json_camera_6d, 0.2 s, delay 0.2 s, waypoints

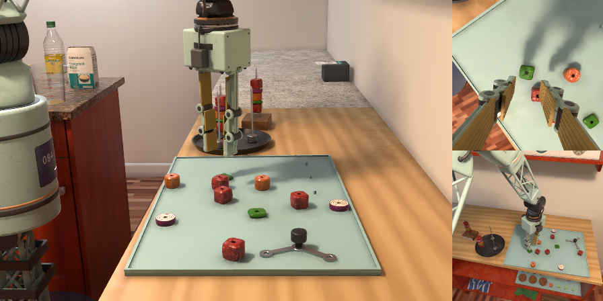R -13 -18 1154, 3 95 32, 74 20 -64, 46. Base. Camera 1308, -3 -95 -30
{"arm": {"position": [-0.013, -0.018, 1.154], "rotation": [0.673, -0.252, 0.695, 0.739, 0.196, -0.645], "gripper": 0.046}, "base": [0.000, 0.000, 0.000]}

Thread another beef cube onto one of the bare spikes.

{"arm": {"position": [-0.013, 0.017, 1.121], "rotation": [0.610, -0.253, 0.751, 0.792, 0.158, -0.590], "gripper": 0.046}, "base": [-0.001, 0.000, 0.000]}
